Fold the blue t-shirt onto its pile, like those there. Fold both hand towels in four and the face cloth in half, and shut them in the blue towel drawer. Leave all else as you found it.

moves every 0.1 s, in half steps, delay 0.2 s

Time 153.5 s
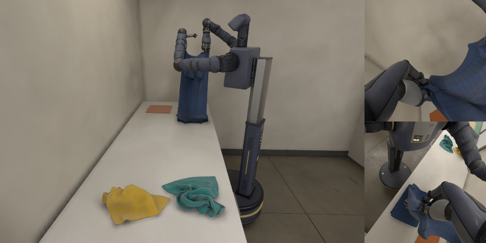C522 R556522717502594533497534406000t516546625i523558627m503549626r487547622l472549609e615505752 L506525719501594535496535406000t515465624i522450626m503450627r487453621l472452609e497541621

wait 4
R498496490500502500500 L499496489498500501500
R495492480 L497492479496500500500
R496490471498500501500 L494488472496500500500
R497488469 L494486468496500500500
R496486467496500500500 L495486465496500500500
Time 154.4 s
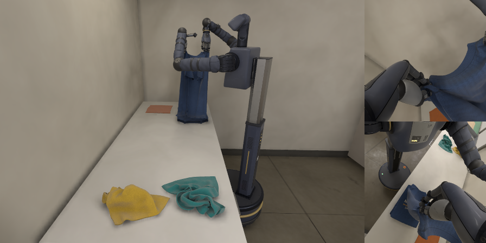C522 R555521714502594533496533406000t516546624i523558627m503549626r487547622l472549609e614504751 L506524716501595533496533406000t515465624i522450626m503450627r487453621l472452609e496540620

R494486463494500501500 L495484465496502500500
R494486463 L494484463494502501500
R496484462496500500500e488482488 L495482460494500501500
R497482460494500501500e488480488 L497482460496500500500
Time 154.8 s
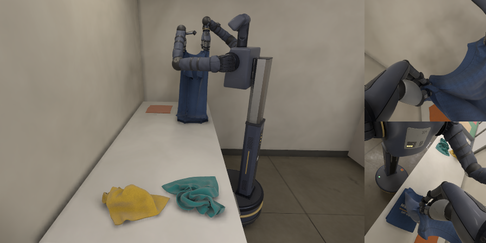C522 R554518706501595530496530405000t516546624i523558627m503549626r487547622l472549609e610501750 L504521708501596529495529405000t515465624i522450625m503450627r487453621l472452609e494538616

R496480458494500501500 L497482460496500500500
R496482458494500501500 L497482460494500501500
R496484462494500501500 L498482461494500501500
R498482466496500500500 L497482464494500501500
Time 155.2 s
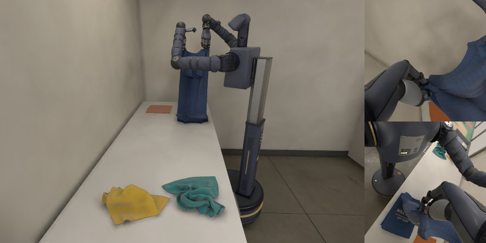C522 R553515697501597526496526404000t516546624i523558627m503549626r487547622l472549609e607498747 L503517699501597526496526404000t515465624i522450625m503451627r487453621l472452609e492536612

R498482468496500500500 L498482466
R498484468496500500500 L497484470496500500500
R500486471496500500500 L499486474496500500500
R500488476 L500486476496500500500
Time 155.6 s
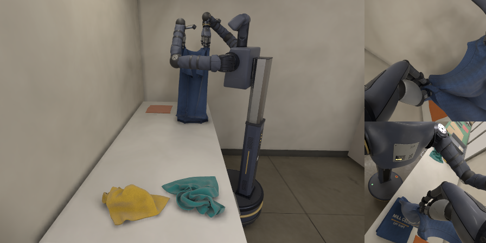C522 R552511690501597523496523403000t516546624i523558627m503549626r487547622l472549609e604496745 L503514692501597523496523403000t515465624i522450625m503451627r487453621l472452609e491533608

R499490483496500502500 L500488480
R499494489
Re504494498 L501498497498500501500
hold
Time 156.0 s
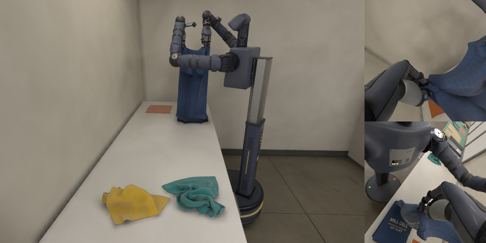C522 R552509686500598521496521402000t516546624i523558627m503549626r487547622l472549609e602494743 L503511688501598521496521402000t515465624i522450625m503451627r487453621l472452609e490532607

hold
hold
hold
hold
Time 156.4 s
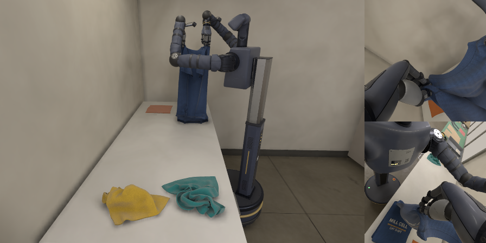C522 R552509686500598521496521402000t516546624i523558627m503549626r487547622l472549609e603494743 L503511688501598520496520402000t515465624i522450625m503451627r487453621l472452609e490531607

hold
hold
hold
hold
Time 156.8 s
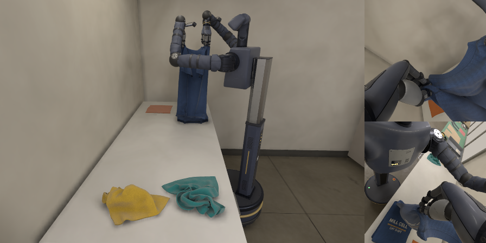C522 R552509686500598521496521402000t516546624i523558627m503549626r487547622l472549609e603494743 L503511688501598520496520402000t515465624i522450625m503451627r487453621l472452609e490531607

hold
hold
hold
hold
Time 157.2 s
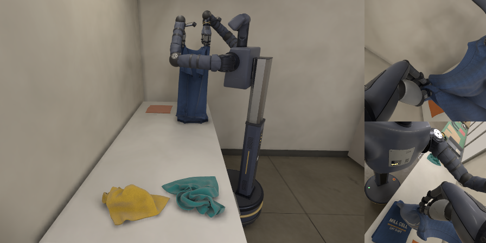C522 R552509686500598521496521402000t516546624i523558627m503549626r487547622l472549609e603494743 L503511688501598520496520402000t515465624i522450625m503451627r487453621l472452609e490531607

hold
hold
hold
hold
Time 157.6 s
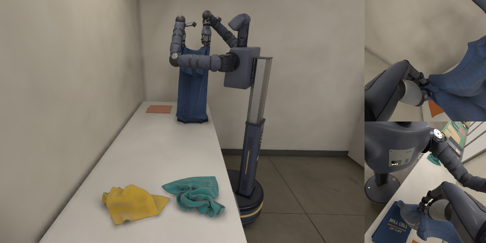C522 R552509686500598521496521402000t516546624i523558627m503549626r487547622l472549609e603494743 L503511688501598520496520402000t515465624i522450625m503451627r487453621l472452609e490531607

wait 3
R500498500 L500498500
R500486500e499486498 L500486500e498484496
R502470499e499468498 L502470499e498468496
R502458499e500458500 L501456497e499456498
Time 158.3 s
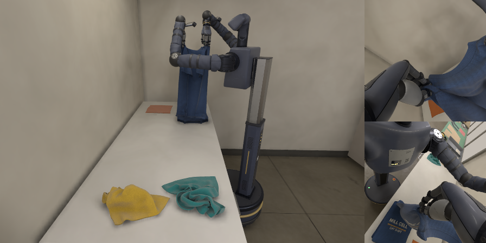C522 R552508686501598521496521402000t516546624i523558627m503549626r487547622l472549609e603493743 L502511688501598520496520402000t515465624i522450625m503451627r487453621l472452609e490530607

R502456499e500456500 L501454497e500456500
R502460499e500460500 L502460499e500460500
R500474500e500472500 L500476500e500474500
hold
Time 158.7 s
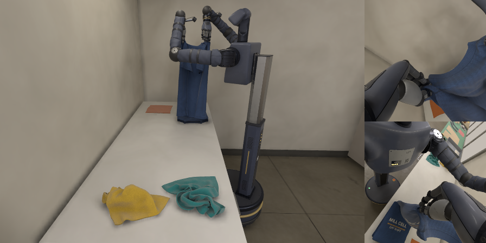C522 R552499686500598521496521402000t516546624i523558627m503549626r487547622l472549609e603484743 L503501688501598521496521402000t515465624i522450625m503451627r487453621l472452609e490521606

hold
R500500500
hold
hold
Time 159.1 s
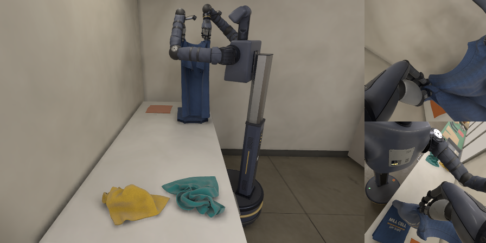C522 R552498686501598521496521402000t516546624i523558627m503549626r487547622l472549609e603483743 L502501688501598520496520402000t515465624i522450625m503451627r487453621l472452609e490520606

hold
hold
hold
hold
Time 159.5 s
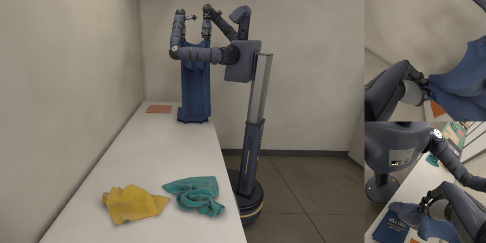C522 R552498686500598521496521402000t516546624i523558627m503549626r487547622l472549609e603482743 L503500688501598520496520402000t515465624i522450625m503451627r487453621l472452609e490520606

hold
hold
hold
hold
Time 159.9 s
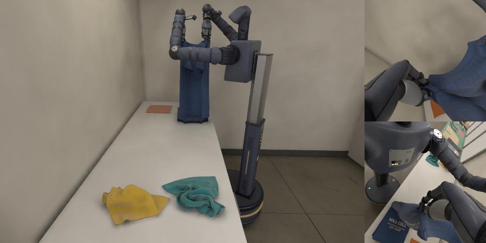C522 R552498686500598521496521402000t516546624i523558627m503549626r487547622l472549609e603482743 L502500688501598520496520402000t515465624i522450625m503451627r487453621l472452609e490520606

hold
hold
hold
hold
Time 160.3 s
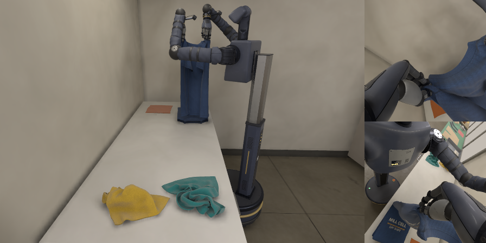C522 R552498686500598521496521402000t516546624i523558627m503549626r487547622l472549609e603482743 L502500688501598520496520402000t515465624i522450625m503451627r487453621l472452609e490520606

hold
hold
hold
hold
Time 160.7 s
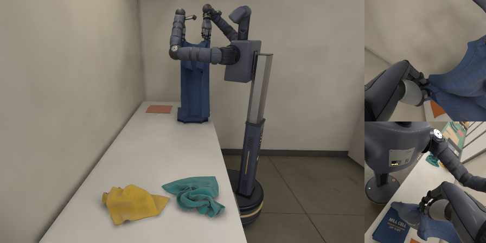C522 R552498686500598521496521402000t516546624i523558627m503549626r487547622l472549609e603482743 L502500688501598520496520402000t515465624i522450625m503451627r487453621l472452609e490520606

hold
hold
hold
hold
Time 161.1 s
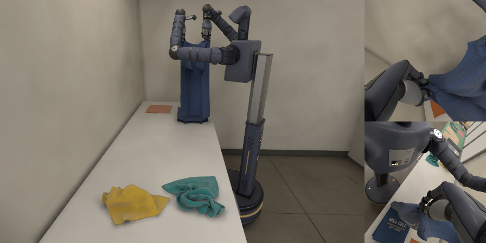C522 R552498686500598521496521402000t516546624i523558627m503549626r487547622l472549609e603482743 L502500688501598520496520402000t515465624i522450625m503451627r487453621l472452609e490520606

hold
hold
hold
Rm503485491
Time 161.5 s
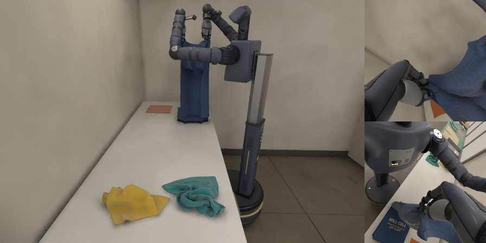C522 R552498686500598521496521402000t516546624i523558627m503549626r487547622l472549609e603482743 L502500688501598520496520402000t515465624i522450625m503451627r487453621l472452609e490520606

hold
hold
hold
hold
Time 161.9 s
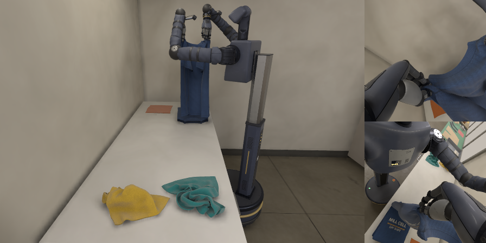C522 R552498686500598521496521402000t516546624i523558627m503549626r487547622l472549609e603482743 L502500688501598520496520402000t515465624i522450625m503451627r487453621l472452609e490520606

hold
hold
hold
hold
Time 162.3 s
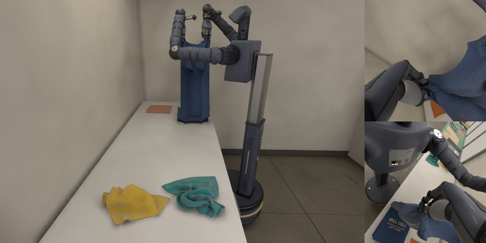C522 R552498686500598521496521402000t516546624i523558627m503549626r487547622l472549609e603482743 L502500688501598520496520402000t515465624i522450625m503451627r487453621l472452609e490520606

hold
hold
hold
hold
hold
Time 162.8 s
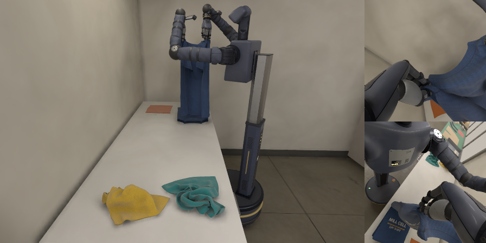C522 R552498686500598521496521402000t516546624i523558627m503549626r487547622l472549609e603482743 L502500688501598520496520402000t515465624i522450625m503451627r487453621l472452609e490520606

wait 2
R500498491501500497500 L501498493
R499498483 L500496485
R498496477 L496496477
R496496473 L495496474
R496498471 L496496471
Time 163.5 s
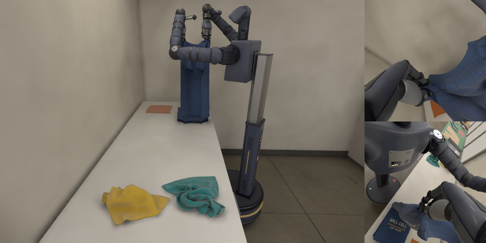C522 R552498684502598521496521402000t516546624i523558627m503549626r487547622l472549609e601481742 L502500686501598520496520402000t515465624i522450625m503451627r487453621l472452609e490520605

R496498471 L496496471
R496498471 L495496469
R495500469 L496496467
R496500467 L496496467
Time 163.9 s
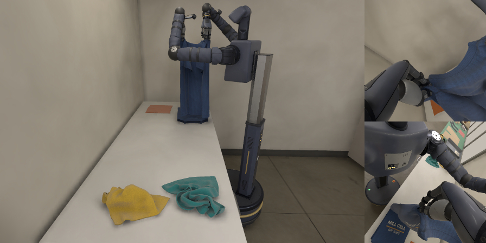C522 R551497678502598521496521402000t516546624i523558627m503549626r487547622l472549609e598480739 L501499680501598521496521402000t515465624i522450625m503451627r487453621l472452609e489521600

R497500464e491486484 L495498465
R497500464 L497498464
R496500467 L498498466
R497502469 L497498469
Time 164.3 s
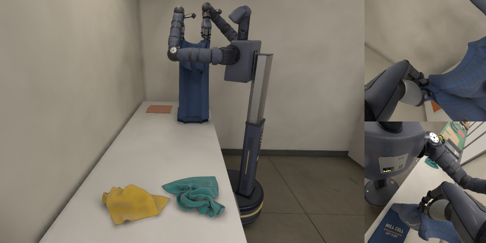C522 R550497671502598521496521402000t516546624i523558627m503549626r487547622l472549609e595477736 L500499673501598521496521402000t515465624i522450625m503451627r487453621l472452609e488522595

R497502469 L497500470
R497502470 L496502473e497502475
R497502475 L496502473e497500464
R497502475 L499502474e498496466
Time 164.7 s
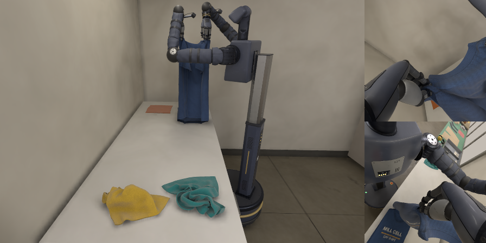C522 R549498665502598521496521402000t516546624i523558627m503549626r487547622l472549609e593476733 L500499667501598521496521402000t515465624i522450625m503451627r487453621l472452609e487523592

R498502477 L498500477e498498468
R500502480 L498500481e499498474
R500502487 L500500487e500500485
R499500494 L501500493
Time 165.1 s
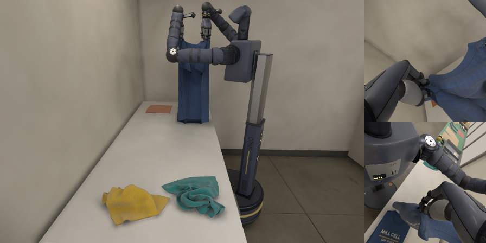C522 R549498659502598521496521402000t516546624i523558627m503549626r487547622l472549609e590475730 L499499661501598521496521402000t515465624i522450625m503451627r487453621l472452609e487522583

L501500497499500498500
L500500500
hold
R502500499
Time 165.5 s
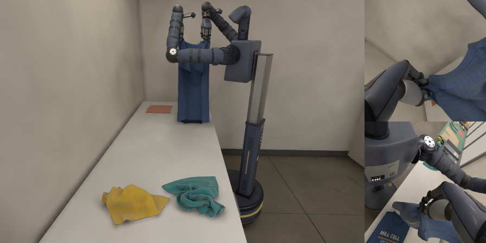C522 R548499657502598521496521402000t516546624i523558627m503549626r487547622l472549609e590474729 L499499659501598521496521402000t515465624i522450625m503451627r487453621l472452609e487523583

hold
R501502506 L501502506
R500506515499500503500 L499506516501500502500
R502508523 L500510524
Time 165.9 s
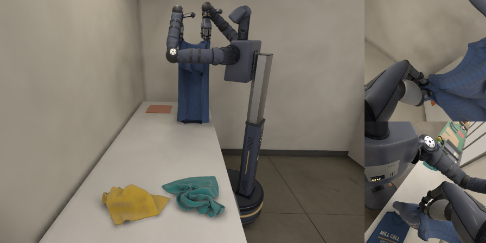C522 R548499657502598521496521402000t516546624i523558627m503549626r487547622l472549609e590475730 L499499659501598520496521402000t515465624i522450625m503451627r487453621l472452609e487523583

R504508527 L502510528
R502510528 L503510530
R502510528e515508518 L502510528
R503512530e516508517 L503512530502500499500
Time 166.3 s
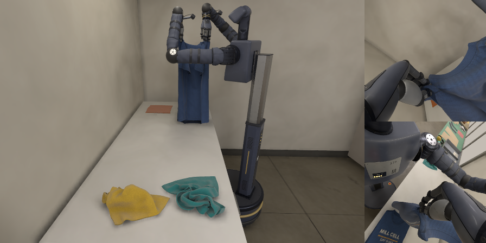C522 R549501662500598521496521402000t516546624i523558627m503549626r487547622l472549609e592477734 L498502664501598521496521402000t515465624i522450625m503451627r487453621l472452609e487524586

R503514531502500499500 L502512532
R503516536 L501514537
R502516539 L502516539
R502518543502500499500 L503518540503500501500
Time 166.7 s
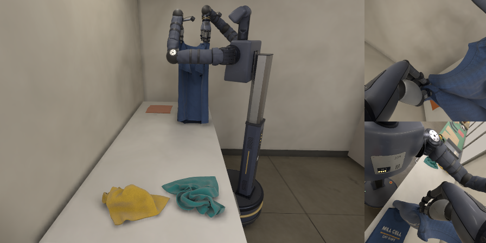C522 R549503669501598521496521402000t516546624i523558627m503549626r487547622l472549609e595480738 L499504671501598522496522402000t515465624i522450625m503451627r487453621l472452609e487525590

R502518543 L504518542
R503520545503500501500 L502520543503500501500
R503522545504500500500e524514520 L504522547504500500500
R502524548504500500500 L503524549504500500500
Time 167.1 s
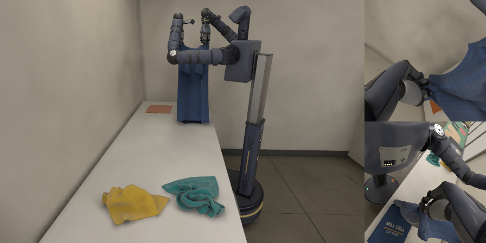C522 R549507678501598522496522403000t516546624i523558627m503549626r487547622l472549609e599485743 L499508680501597523496523403000t515465624i522450625m503451627r487453621l472452609e488527596

R502526552506500499500 L502526552504500500500
R503528554506500499500 L502528552506500499500
R503530554506500499500 L503532554506500499500
R502532556506500499500 L502532556509500500500i496527485
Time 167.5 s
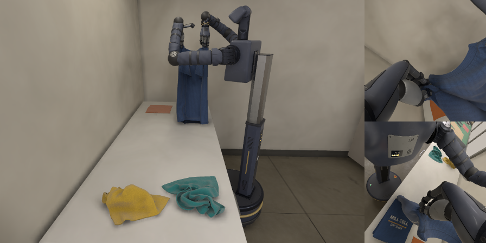C522 R550513689501597526496526404000t516546624i523558627m503549626r487547622l472549609e604489747 L500514691501597526495526403000t515465624i522450625m503451627r487453621l472452609e489531601

R502534556509500500500 L502534558509500500500
R502536556509500500500e525518515 L502536558509500500500
R502538558509500500500e526516514 L502540558509498500500
R501542561511500499500 L502542558511498499500
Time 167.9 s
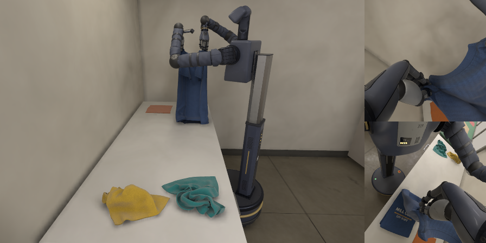C522 R550520701501595531496531405000t516546624i523558627m503549626r487547622l472549609e609494751 L500521704502595531495531405000t515465624i521450626m503451627r487453621l472452609e491536608

R502544558511500499500 L502544558511500499500
R502544556511500499500 L500544557511500499500
R502544556511500499500 L502546556511500499500
R501546555509500500500 L503546554511500499500
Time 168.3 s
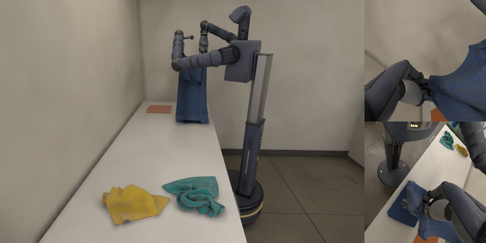C522 R550528713501593537496537407000t516546624i523558627m503549626r487547622l472549609e612498753 L500529715502593537496537407000t515465624i521450626m503451627r487453621l472452609e494541612

R502548552509500500500 L502546552509500500500
R501548550509500500500e519516507 L501546550509500500500
R500548548509500500500 L500546548509500500500
R500546544509500500500 L500544544509500500500
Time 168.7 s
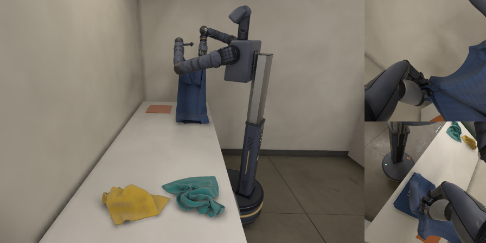C522 R550540727502590544496544410000t516546624i523558627m503549626r487547622l472549609e618504756 L500540729502590544496544410000t515465624i521450626m503451627r487453621l472452609e499549619

R500546539508500498500 L500544539509498500500
R501544535506500499500 L501544535
R499542531504500500500 L501544530504500500500
R499542527 L499540527504500500500
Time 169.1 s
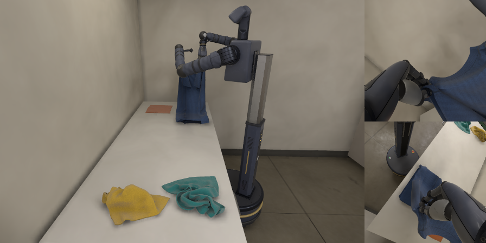C522 R550550736502587549496549413000t516547624i523558627m503549626r487547622l472549609e620509757 L500550739502587549496549413000t515464624i521450626m503451627r487453621l472452609e504554623

R500542524503500501500 L498540525504500500500
R499540522504500500500 L499538522
R499536518 L500536520503500501500
R499534516 L499534516
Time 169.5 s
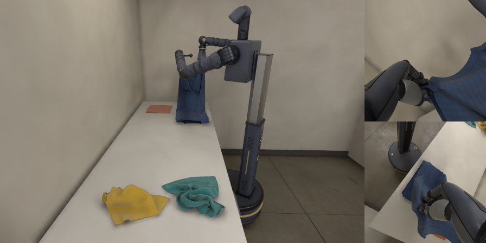C522 R550559743502586551496551414000t516547624i523558627m503549626r487547622l472549609e622513758 L500559745502586551496551414000t515464624i521450626m503451627r487453621l472452609e507557626

R498534514503500501500e503506501 L500534513502500499500
R499532512 L500530513
R501528511 L499528512e503500503
R500526509 L500526509e497494499
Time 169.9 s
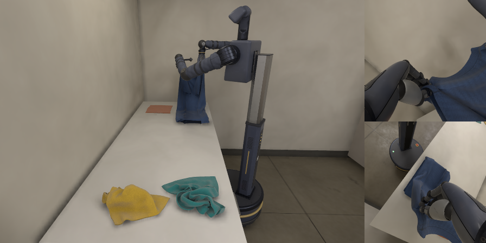C522 R550567746502585552496553415000t516547624i523558627m503549626r487547622l472549609e622515759 L500567749503585552496552415000t515464624i521450626m503451627r487453621l472452609e510559628

R499524507 L499524507e497496499
R500516504 L500514504
R501506502 L500506500502500499500
hold
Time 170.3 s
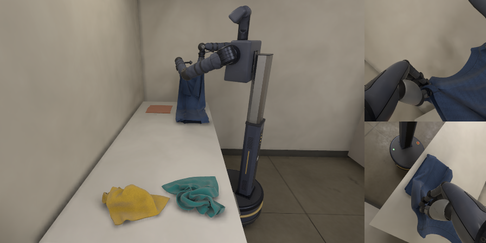C522 R550573748502585552496553415000t516547624i523558627m503549626r487547622l472549609e622517759 L500572751502585552496552415000t515464624i521450626m503451627r487453621l472452609e510558628

hold
hold
L500498500
hold
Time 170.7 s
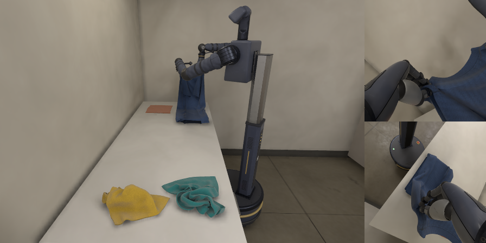C522 R550573748502585553496553415000t516547624i523558627m503549626r487547622l472549609e623517759 L500573751503585553496553415000t515464624i521450626m503451627r487453621l472452609e510559628

hold
L500498500
hold
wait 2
Ri496471486
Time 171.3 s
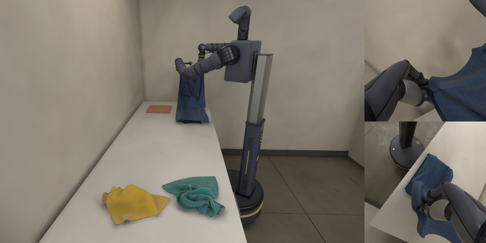C522 R550573748502585553496553415000t516547624i523559627m503549626r487547622l472549609e623517759 L500572751503585553496553415000t515464624i521450626m503451627r487453621l472452609e510559628

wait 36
R502486499502500499500 L502486499
R503472501 L502474499
R503462501 L504464500
R505458502 L504462500
R505454502 L505456502
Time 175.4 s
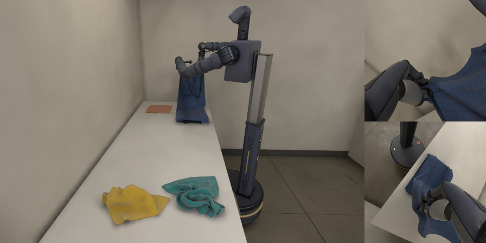C522 R550568749502585553496553415000t516547624i523559627m503549626r487547622l472549609e623515759 L500568751503585553496553415000t515464624i521450626m503451627r487453621l472452609e509557629

R506454504 L506454504
R504456505 L506456504e486464504
R503458503 L504458505e483458501
R501460502 L502462504e488466503
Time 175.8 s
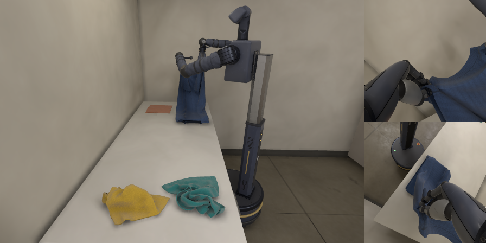C522 R551558750502585553496553415000t516547624i523559627m503549626r487547622l472549609e624512758 L501559752503585553496553415000t515464624i521450626m503451627r487453621l472452609e508551630

R501464502 L501466502
R502468504 L501470502
R502474504 L503474503
R502478504e501484497 L503480503
